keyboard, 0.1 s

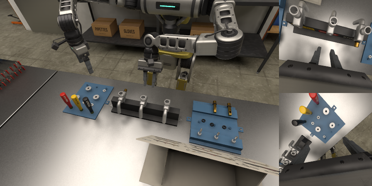R -301 442 617, 0 100 0, -62 0 79, 110. L 8 530 552, -11 94 -33, -96 0 30, 30. Base. Camera 1498, -6 73 68, 100 8 0

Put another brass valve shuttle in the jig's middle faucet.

L> d24 f2 s4
